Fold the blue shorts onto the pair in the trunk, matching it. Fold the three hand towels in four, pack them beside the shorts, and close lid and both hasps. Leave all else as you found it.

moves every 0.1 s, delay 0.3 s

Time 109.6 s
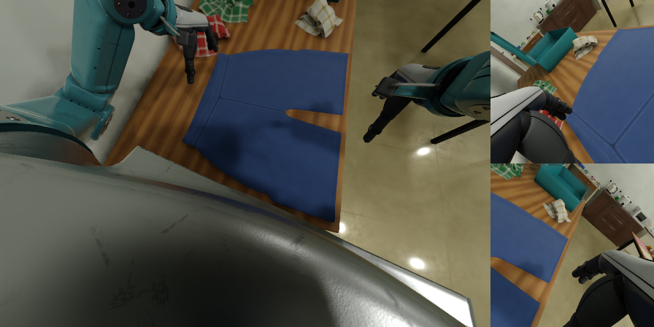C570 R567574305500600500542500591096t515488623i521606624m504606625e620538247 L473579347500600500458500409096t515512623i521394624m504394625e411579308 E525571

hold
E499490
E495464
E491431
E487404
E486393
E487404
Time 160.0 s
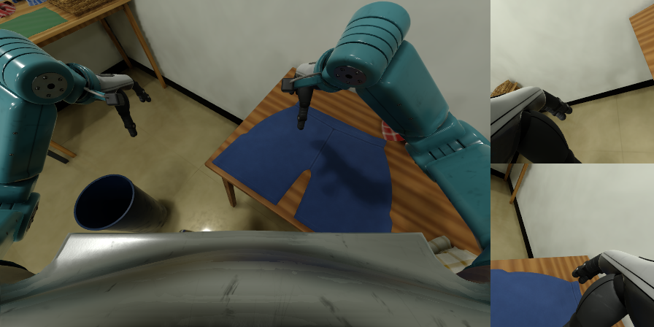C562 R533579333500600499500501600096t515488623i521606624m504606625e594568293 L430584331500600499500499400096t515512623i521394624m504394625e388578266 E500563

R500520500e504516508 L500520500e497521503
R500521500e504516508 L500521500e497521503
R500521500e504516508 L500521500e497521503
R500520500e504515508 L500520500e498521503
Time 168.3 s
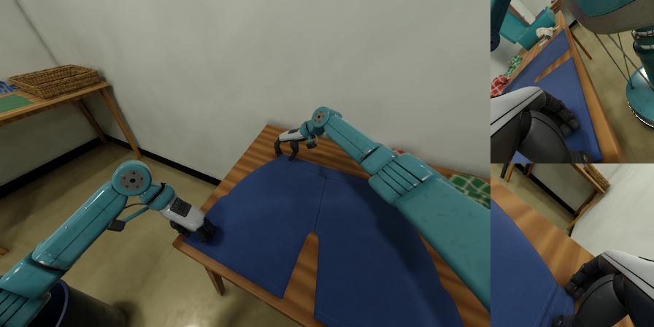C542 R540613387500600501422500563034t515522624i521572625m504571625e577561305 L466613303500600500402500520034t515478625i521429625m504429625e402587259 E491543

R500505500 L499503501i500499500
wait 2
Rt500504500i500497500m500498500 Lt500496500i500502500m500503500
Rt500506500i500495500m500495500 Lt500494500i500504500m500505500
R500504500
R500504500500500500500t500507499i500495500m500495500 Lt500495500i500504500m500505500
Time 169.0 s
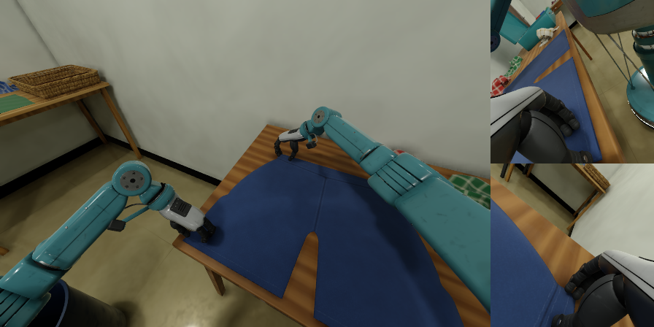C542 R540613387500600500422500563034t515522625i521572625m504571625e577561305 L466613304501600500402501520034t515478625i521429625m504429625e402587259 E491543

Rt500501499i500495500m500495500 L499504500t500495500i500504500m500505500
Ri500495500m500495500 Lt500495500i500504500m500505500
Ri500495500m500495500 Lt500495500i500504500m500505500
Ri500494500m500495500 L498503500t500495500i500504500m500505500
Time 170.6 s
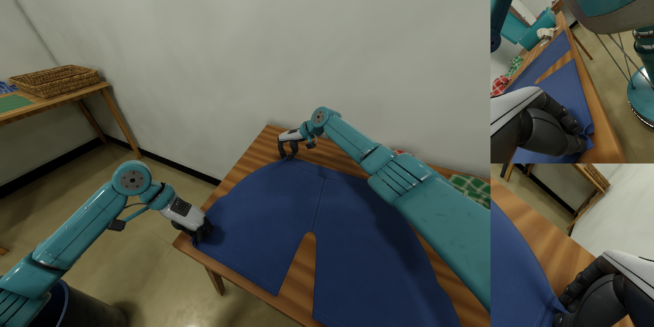C542 R540613387500600501422500563010t515524624i522550625m504548625e577561305 L466613304501600500402501520003t515459626i521442627m504440625e402587259 E491543

Ri499481491m501491496
Rt503528489 Li498522490
R500505500t503529489i498481490m498490495
Ri498481490
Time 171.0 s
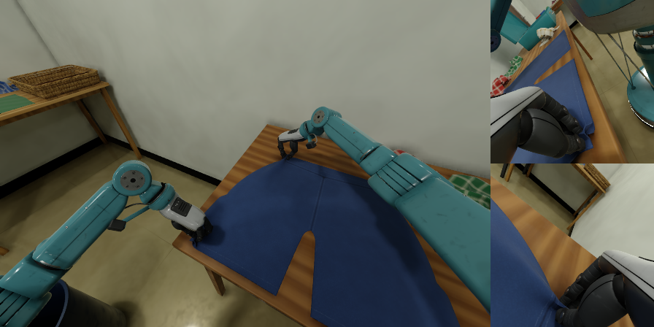C542 R540613387500600500422500563002t515531623i521547625m506547624e577561305 L466613304501600500402501520000t515458625i522444626m504443625e402587259 E491543

Rt503531488
R501504500 L499504500
hold
hold
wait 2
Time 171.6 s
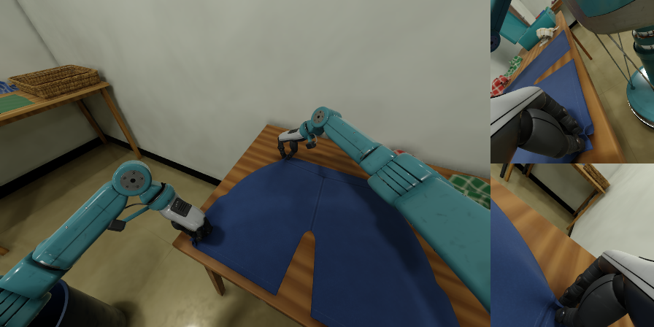C542 R540613387500600501422499563001t516530624i521546624m508547625e577561305 L466613303501600500402501520000t514458625i520444626m505443625e402587259 E491543

hold
R501505500 L499503500
hold
L499504501
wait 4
R501500499 L500495500500501501500
R502495499 L502485499
R504488498 L506474498500502500500
R505481498 L508466497500503500500
R505480498 L509463497500504501500
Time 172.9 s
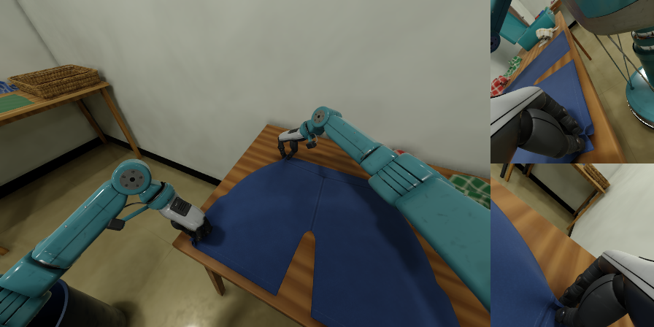C542 R540613387500600500422500563001t516530624i521546624m508547625e577561305 L466612303500600500402500521000t514458625i520444626m505443625e402587259 E491543

R506481498 L511464497500504501500
R506481498 L513464497500504500500e504478521
R507481499 L514465497499505500500e504475521
R509482499499501500500 L515466497499505500500e507475521
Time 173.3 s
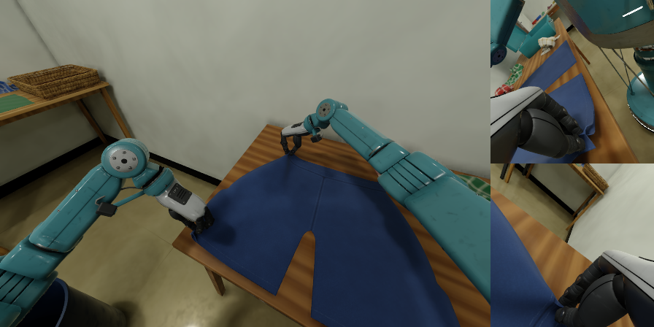C542 R542605386500600500422500563001t516530624i521546624m508547625e581560304 L469598302499600500403499525000t514458625i520444626m505443625e404582265 E491543

R510483499 L517467496500506500500e507473520
R510483498 L519467495500506500500e510474520
R510482497 L520468494500506499500
R511483496500500500500 L521470491499506499500e517480517
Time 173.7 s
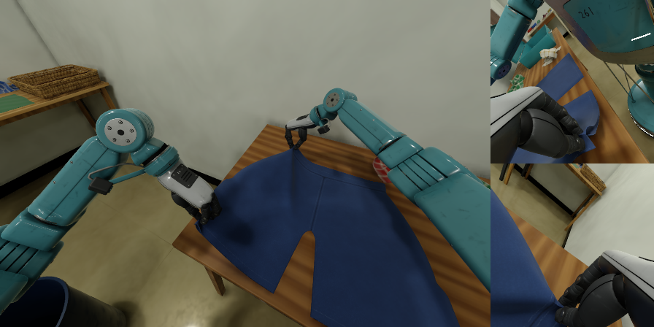C542 R545598385500600500423500563001t516530624i521546624m508547625e584557304 L476583301499600500405499532000t514458625i520444626m505443625e406573274 E491543

R512484495500501500500 L521471489500506500500e513474516
R512484494 L522473487500506500500e515474514
R512485494500501500500 L523475486500506500500e519479513
R511487494 L523479486499506500500e517479511
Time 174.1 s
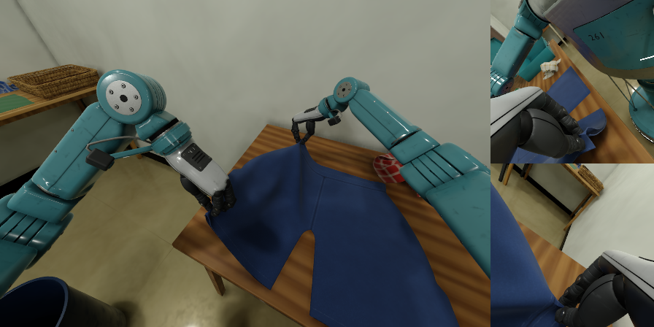C542 R550590384500600500423500564001t516530624i521546624m508547625e588554303 L484570298499600500408499540000t514458625i520444626m505443625e412563282 E491543

R510491494 L520483487499505500500e511477508
R508492495 L516486489500504499500e506478505
R506494496 L511490491500503499500e502481503
L506496495e500489502
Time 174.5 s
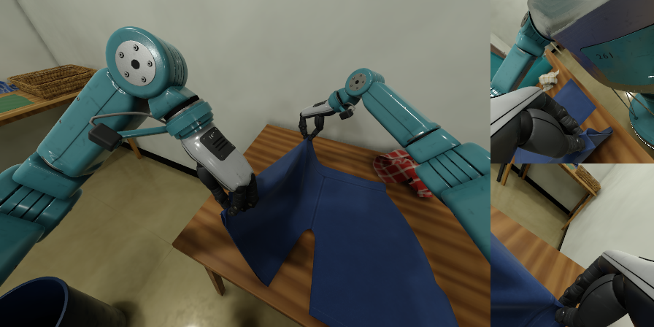C542 R555585381500600500424500565001t515530624i521546624m508547625e593552302 L494560292499600500412499548000t514458625i520444626m505443625e419552288 E491543

L502499499
R500500500
hold
hold
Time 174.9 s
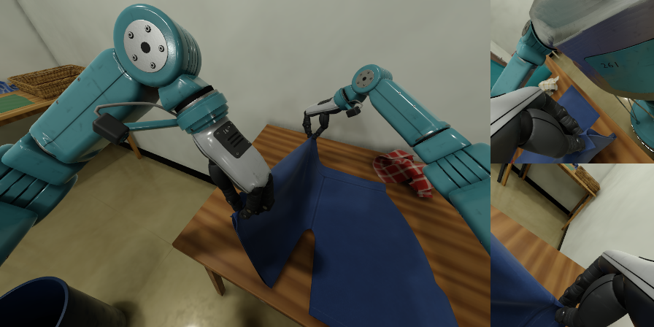C542 R557583380500600500424500565001t515530624i521546624m508547625e595552300 L498556289499600500414499551000t514458625i520444626m505443625e420545289 E491543

hold
hold
hold
B499499500
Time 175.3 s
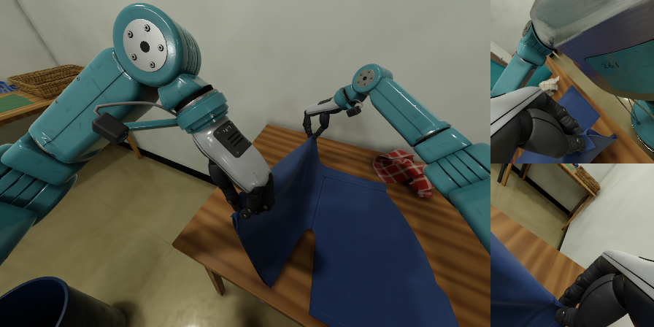C542 R557582380500600500424500565001t515530624i521546624m508547625e596552300 L498556289500600500414500551000t514458625i520444626m505443625e420545289 E491543

B496495502
B490488506
B484480510
B478471513
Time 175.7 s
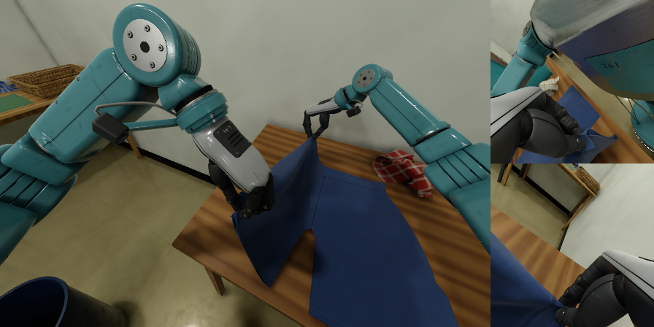C542 R557582380500600500424500565001t515530624i521546624m508547625e596552300 L498556289500600500414500551000t514458625i520444626m505443625e420545289 E491543

B472464516
B467458520
B464454522
B461450523
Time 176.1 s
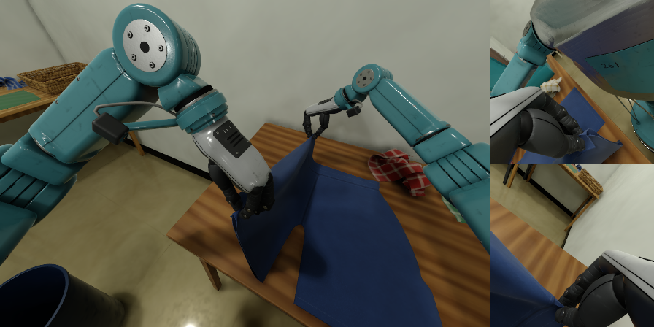C542 R557582380500600500424500565001t516530624i521546624m508547625e594552301 L498556289500600500414500551000t514458625i520444626m505443625e419545291 E491543

B459448524
B459447525
B460448525
B461449524
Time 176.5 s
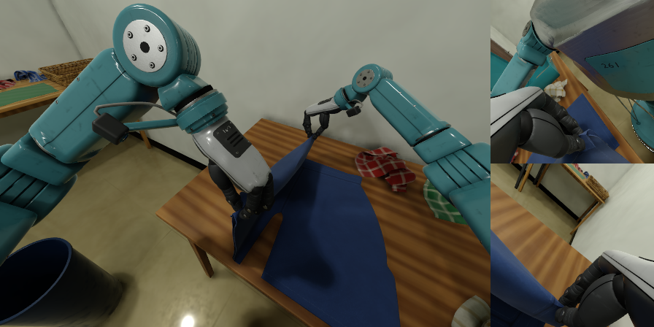C542 R557582380500600500424500565001t516530624i521546624m508547625e593552301 L498556289500600500414500551000t514458625i520444626m505443625e418545292 E491543

B463452523
B466456521
B470462518
B475469515
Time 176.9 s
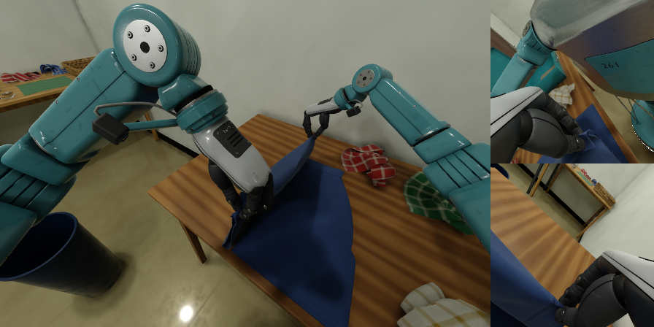C542 R557582380500600500424500565001t516530624i521546624m508547625e593552301 L498556289500600500414500551000t514458625i520444626m505443625e418545292 E491543

B481476511
B487484507
B493492504
hold
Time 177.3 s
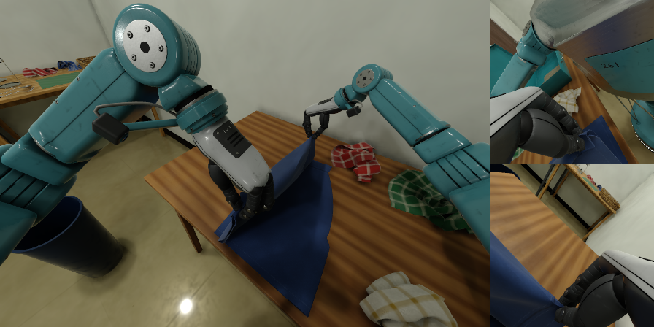C542 R557582380500600500424500565001t516530624i521546624m508547625e594552301 L498556289499600500414500551000t514458625i520444626m505443625e419545291 E491543

hold
hold
hold
hold
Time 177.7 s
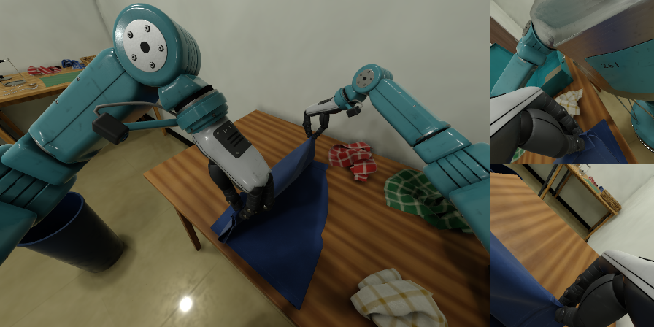C542 R557582380500600500424500565001t516530624i521547624m508547625e596552300 L498556289500600500414500551000t514458625i520444626m505443625e421545289 E491543

hold
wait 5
R504503499501499501500 L506504497501501501500
R509506498503499503500 L513509494501503502500
R514510497504499505500 L520515491502504503500
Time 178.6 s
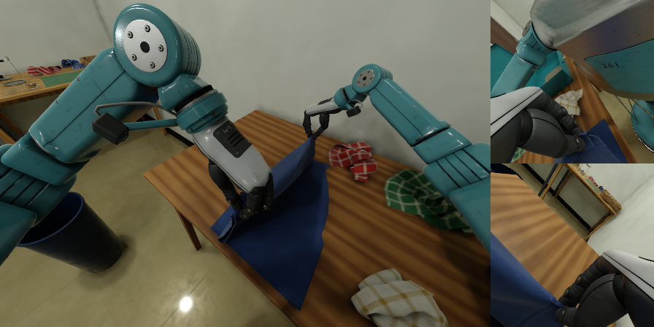C542 R557582380500600500424500565001t516530624i521547624m508547625e596552300 L498556289500600500414500551000t514458625i520444626m505443625e420545289 E491543

R516513497505498506500 L524519489503505504500
R515514496505498507500 L525522488503505504500
R515515496505498507500 L524523488503505504500
R514515496505498507500 L521525488504505504500
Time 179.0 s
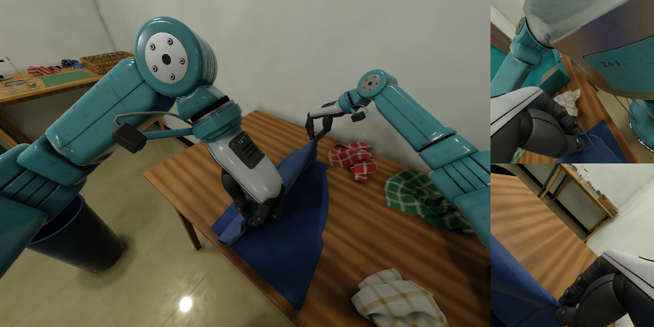C542 R560585379496600503423495564001t516530624i521547624m508547625e599554298 L502560287497600501416497554000t514458625i520444626m505443625e425545290 E491543

R512515497506498507500 L519526489504506505500
R511515497505498506500 L518528489504505505500e516496501
R509516496505498506500 L517529489504504504500e512486502
R508515496505499506500 L515529489504503503500e510482502
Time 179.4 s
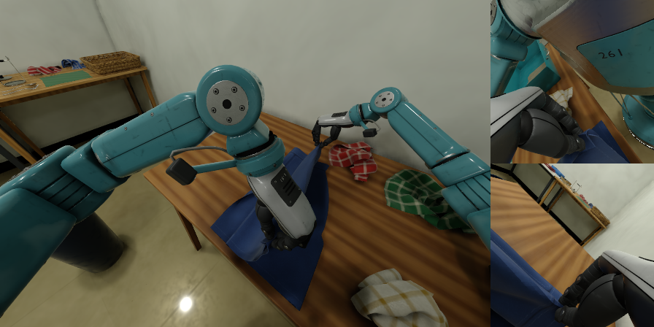C542 R566591378486599510422483561001t516531624i521547624m508547625e605560292 L512570282491599507420488560000t514458625i520444626m505443624e435547292 E491543

R508515497504499506500 L513530490503503503500e513490501
R508514498504499506500 L512531491503503504500e516501499
R506515498504499506500 L512532491503503504500e518508498
R505515498504499505500 L511532491503503503500
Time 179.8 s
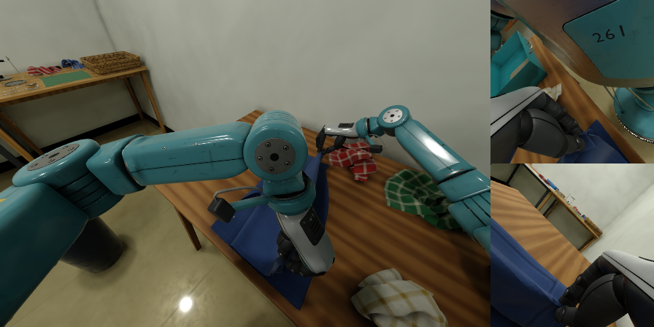C542 R569597377477596517423471557001t516531624i521547625m508547625e608565287 L519582278485598513426480564000t514458625i520444626m505443624e441543292 E491543

R504514498504499505500 L509532493504503503500
R504513498504499505500 L507529494503503503500
R503511499503500505500 L506526495503502503500e512515496
R502508499502500503500 L504521496502502502500e509517496
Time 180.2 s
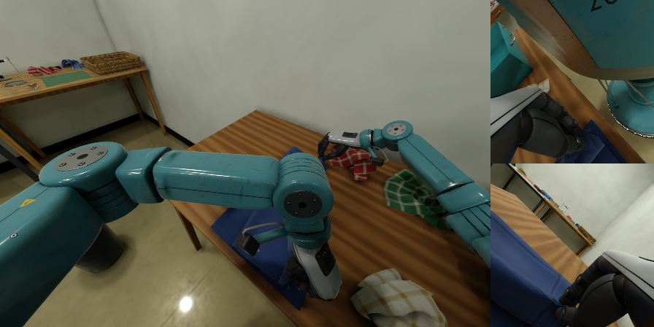C542 R572603376469592522425462554001t516531624i521547625m508547625e608570284 L524596275480596518430473566000t514458625i520444626m505443624e448546292 E491543

R500506500502500502500m497489494 L503515498502502501500e506515497
R500503500 L501508499501501501500e503509498
hold
hold
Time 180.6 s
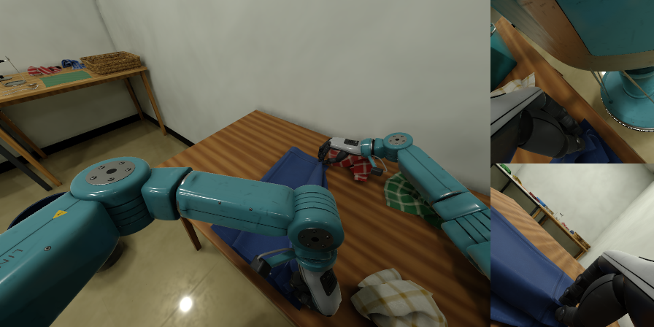C542 R573608376463589526428454552001t516531624i521547625m508547625e607573283 L526607273476594523433467567000t514458625i520444626m505443624e454551290 E491543

hold
R498496502 L496493504499499499500
R497491503500501500500 L491484508498499498500
R494486505499503499500 L485475513498498497500
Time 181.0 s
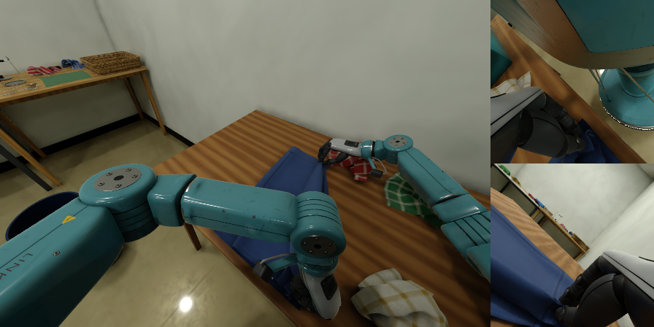C542 R573608376462588527428453551001t516531624i521547625m506547626e607574282 L527608272476594524434466567000t514458625i520444626m505443624e455554290 E491543

R493483506499504499500 L482471516497498497500
R492480508499504499500 L480469518497498497500e473477505
R491481508499504499500 L479468518496498497500e472467505
R491481508499504499500 L479468519496498497500e472467502
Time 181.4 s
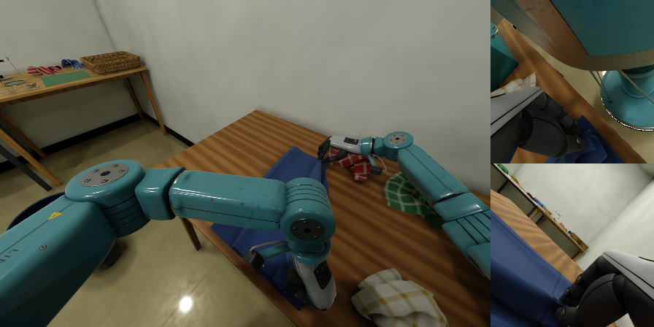C542 R572605377463589527429454553001t516531624i521547625m506547626e607573283 L523602275478595522432469567000t514458625i520444626m505443624e449552291 E491543

R490482508499504499500 L480469519496498496500e473479500
R490481509499504499500 L479469519497498496500
R489483509499504499500 L478470519497497497500
R489482509499504499500 L478470520497497497500
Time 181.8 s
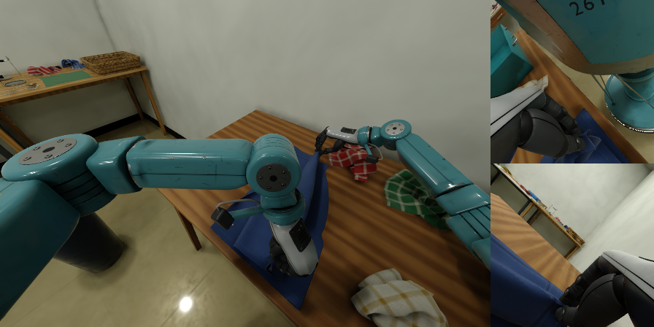C542 R568597380466590528431456558001t516531624i521547625m506547626e608570284 L515589283482597517429476566000t514458625i520444626m505443624e438541292 E491543

R489482509499504498500 L478471520496498497500
R488482510499504499500 L478471520497498497500
R488482510500504499500e496488509 L478471519497498497500
R489482509500504499500 L479470518498498497500
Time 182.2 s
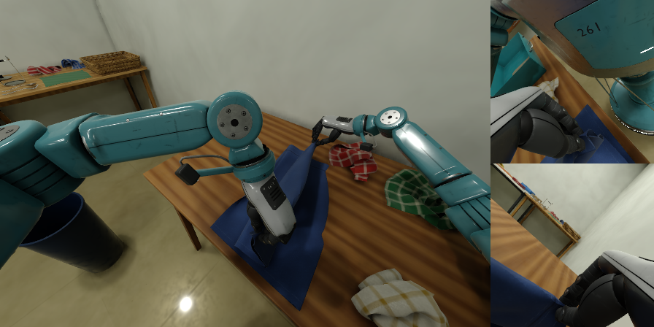C542 R564590383469591528434458563001t516531624i521547625m506547626e607566287 L506576290488599512425483564000t514458625i520444626m505443624e427536291 E491543

R489481509500503499500 L479469518498498498500
R488482510499503500500 L479469519498498498500e491485496
R488482511499503500500 L479470519498498498500e492485496
R486483511499503499500 L477471520498497498500e493487496
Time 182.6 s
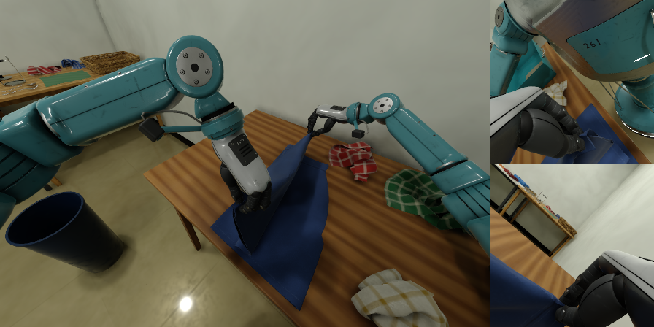C542 R559582388473592529437460567001t516531624i521547625m506547626e605562291 L497564298493599507423490563000t514458625i520444626m505443624e421533290 E491543

R484484512500503499500 L476474521498497497500e494490497
R482487515500504499500 L474478523497497497500e495492497
R481491517499504499500 L473484523497498497500e495495497
R481499517500504500500 L475496521
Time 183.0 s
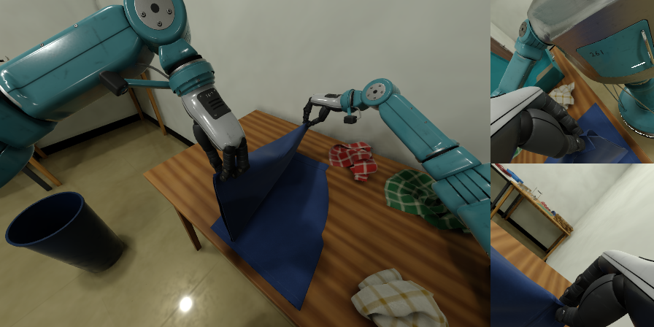C542 R554575392474592529440461570001t516531624i521547625m506547626e600558296 L488551306496600504421494560000t514458625i520444626m505443624e417528288 E491543

R482509515500504500500 L478507518500499500500
R485513512500503500500 L484512514
R489512509 L490510509
R495507504501501500500 L495506504500500500500
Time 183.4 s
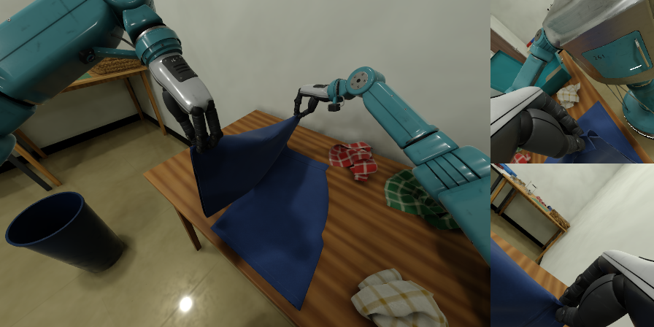C542 R546571399477593530443462573001t515531624i521547625m506547626e592554302 L477545315500600500419500558000t514458625i520444626m505443624e415525287 E491543

hold
hold
L500500500
hold
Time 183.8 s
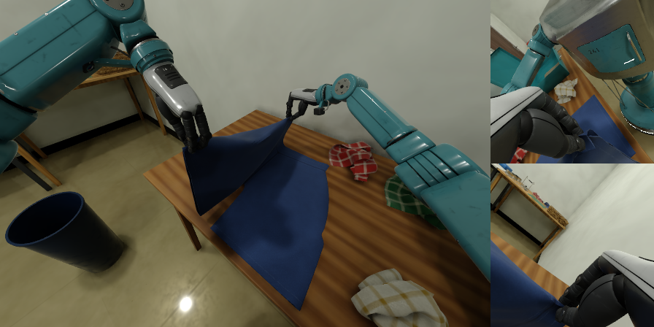C542 R541576402477593530446462575001t515531624i521547624m506547626e586555304 L472549320500600500418500558000t514458625i520444626m505443624e414528287 E491543

hold
hold
hold
hold
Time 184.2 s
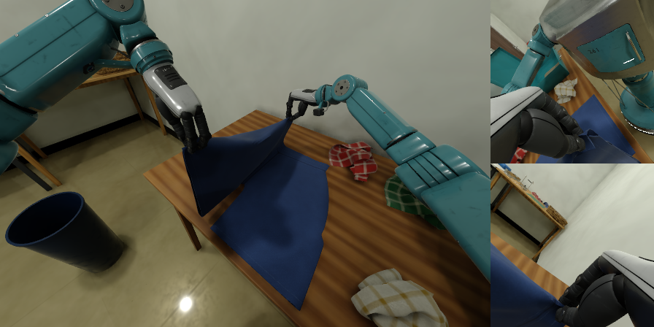C542 R541576402478593531446462575001t515531624i521547624m506547626e587555304 L472549320500600500418500558000t514458625i520444626m505443624e414528287 E491543

hold
R502503499499499499500 L504504495501500501500
R504506497 L509509490501501502500
R506510494500498500500 L514515485501502502500
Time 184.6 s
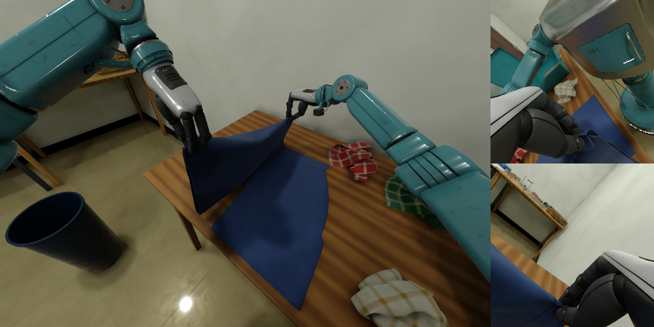C542 R541576402477592531446462575001t515531624i521547624m506547626e587555304 L472549320500600500418500558000t514458625i520444626m505443624e414528287 E491543

R509512492500497500500 L518519483502502502500
R510514491500497500500 L519522482502501502500
R510513491501497501500 L519522483502501502500e501507501
R511514491501497501500 L519522484502502503500e504506502
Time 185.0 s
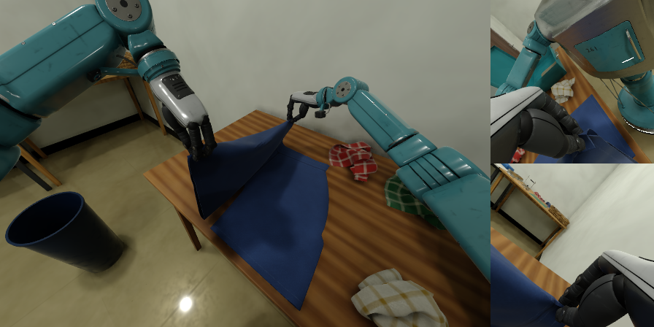C542 R543578401478593530444463574001t515531624i521547624m506547626e588556303 L475552316498600501419498559000t514458625i520444626m505443624e413530287 E491543

R511513491501496501500 L519522484502502503500e505507502
R511513491501496501500 L519524484502502502500e506509503
R511513491501497501500 L518524484501502502500
R511514491500497501500 L518524484501501502500
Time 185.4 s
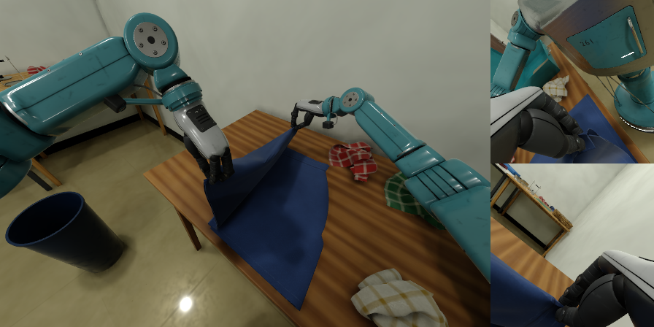C542 R547584397476592530441462571001t515531624i521547624m506547626e592561299 L483562309494600505421492560000t514458625i520444626m505443624e414533287 E491543

R511513491501497501500 L519523484502501502500
R512512490501496500500 L518523484502502502500
R512512490501496501500 L519523484502502502500
R511512491500497501500 L519523484502502503500
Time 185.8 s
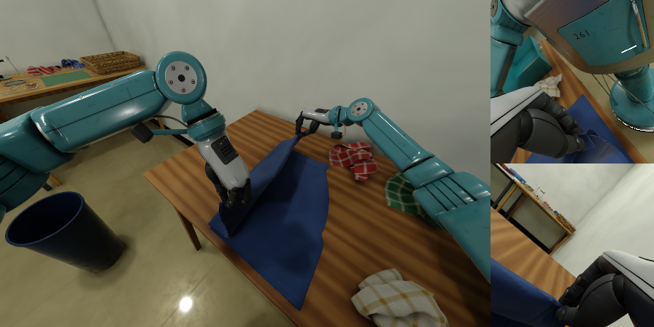C542 R552589393473592529438460568001t516531624i521547625m506547626e596564296 L491572303490599507422488562000t514458625i520444626m505443624e417537289 E491543

R511513491501497501500 L519523483503502503500
R511512491501497501500 L519522483503502503500e516504503
R511513491501497502500 L519522483503502503500e518503503
R512512491501497502500 L520522483504502503500
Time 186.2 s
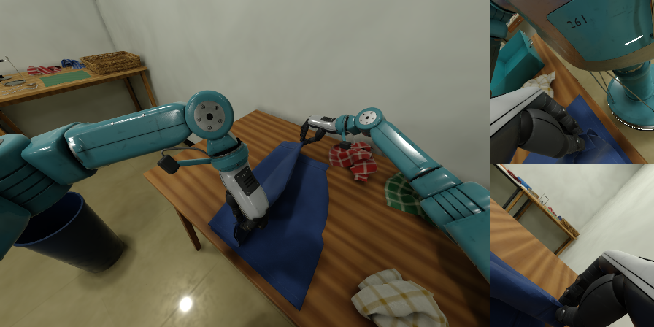C542 R556595389470591529436458564001t516531624i521547625m506547626e600568292 L499582296487599511425483564000t514458625i520444626m505443624e422541290 E491543

R512512490501497501500 L520522483504502503500
R512512490501497501500 L520522483503502504500
R511511491502497502500 L520522483503502504500
R511512491502497502500 L519522483503502503500
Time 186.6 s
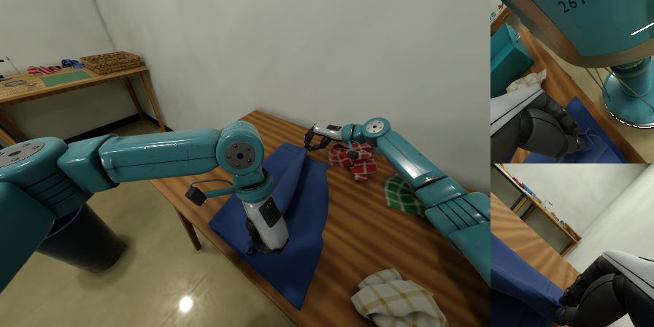C542 R561600386467590530434456560001t516531624i521547625m506547626e602571289 L507592289482597516428476565000t514458625i520444626m505443624e430543292 E491543

R511512491501497502500 L519521483503502503500e525511499
R511510491501497501500 L518519484503502503500e525518497
R509508493501497501500 L516517486503502503500e522521495
R507506494 L512512489503502502500e517518494
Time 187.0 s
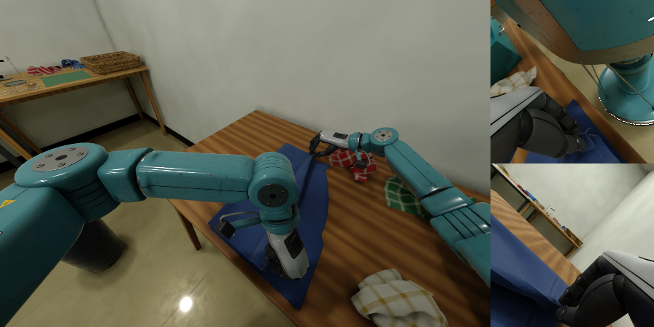C542 R566605382464588530432453556001t516531624i521547625m506547626e604574285 L515601282477595521431469565000t514458625i520444626m505443624e441546292 E491543

R505505496500499501500 L509509492e512513495
R503503498 L505505495e506507497
R501502499 Le503503499
L500500500500500500500
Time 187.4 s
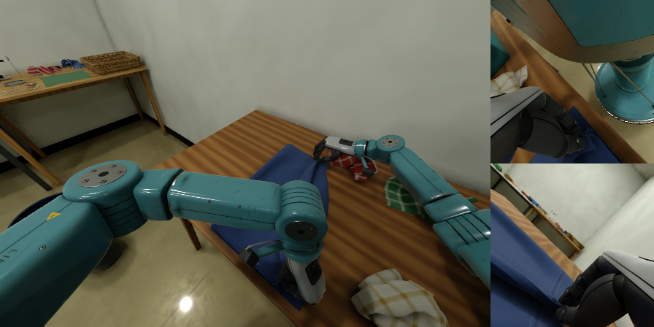C542 R569608379461587530431451553001t516531624i521547625m506547626e605575283 L522608277474593526434463566000t514458625i520444626m505443624e450553290 E491543

R500500500
hold
hold
Rt502528490i498482491m499490494 L500500499t504471486i499520491
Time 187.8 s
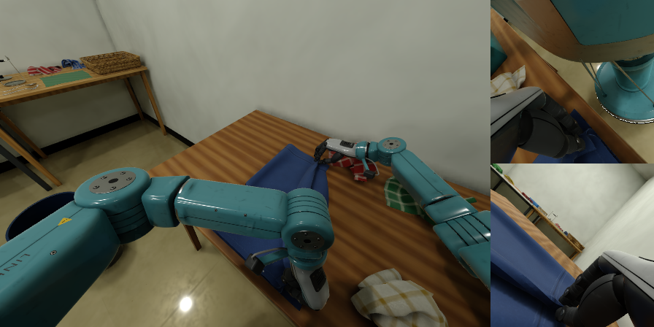C542 R570609378460587530431450553001t516531624i521547625m506547626e605576283 L523609276474593527435463566000t514458625i520444626m505443624e452555290 E491543

R501500499t501518495i499494497m498499497 L501500499t503485492i500510495m499502498
R502500499t500501500i501513502m499513500 L502500498t500506498i499494498m499492500
R503500499t499492500i500521501m500525502 L502499498t498518500i496485500m499487501
R503500498t499489500i500520500m501522500 L502499498t500520500i498484500m500486501
R502500498501499500500i500516499m500513499 L503500498m500492501
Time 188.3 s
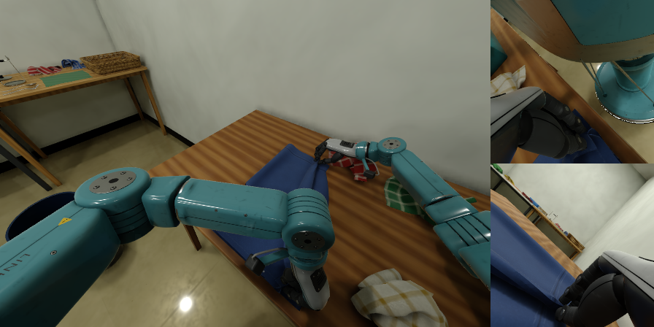C542 R570609378461587530431451553001t516532624i521549625m503549625e605576283 L523609276474593527435463566000t516459625i524445626m504443624e452555290 E491543

R502500498t500496500i500506499 L503500498t500506500i500496500
R502500498m500500499 L502500498
Ri500499500m500499500 L502500499i500501500m500501500
R501500499
